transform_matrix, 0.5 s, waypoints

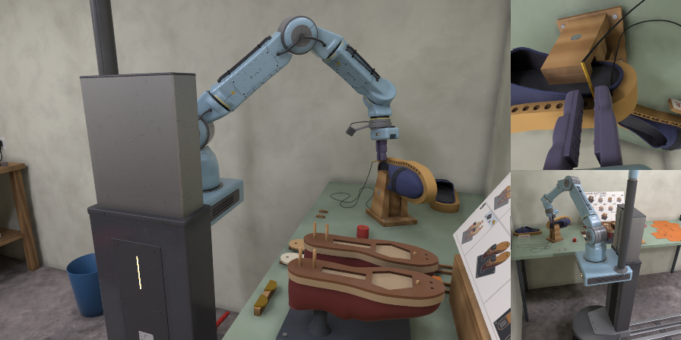R 306 -530 996, -15 -9 -98, 85 49 -18, 12. Base. Camera -826 -557 1222, 90 36 -24, 37 -93 -2
matrix: -0.496 0.855 -0.152 0.306 0.868 0.488 -0.088 -0.530 -0.001 -0.176 -0.984 0.996; gripper: 0.012
base: 0.000 0.000 0.000

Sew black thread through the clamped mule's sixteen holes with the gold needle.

matrix: -0.487 0.873 0.003 0.328 0.869 0.485 -0.099 -0.565 -0.088 -0.046 -0.995 1.016
